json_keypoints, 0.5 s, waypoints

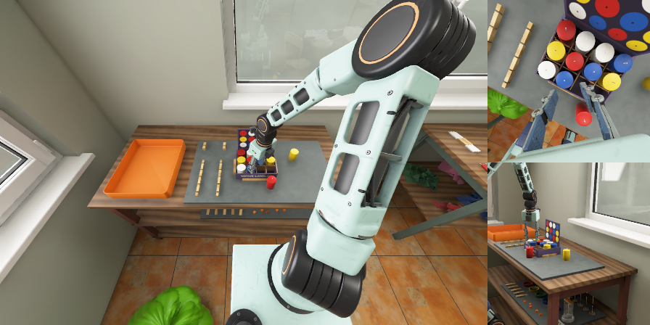R 466 75 119, 10 9 -99, 69 -72 0, 55. Base. Head 0 52. Camera -5 135 736, 62 0 -78, 0 -100 0
{"arm": {"points": [453.6, 63.4, 238.3, 439.9, 101.6, 119.3, 491.9, 47.6, 119.6]}, "base": [0.0, 0.0, 0.000], "head": [0.000, 0.900]}

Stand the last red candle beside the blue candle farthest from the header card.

{"arm": {"points": [398.6, -14.5, 247.0, 388.7, 25.0, 128.1, 434.7, -33.9, 128.1]}}
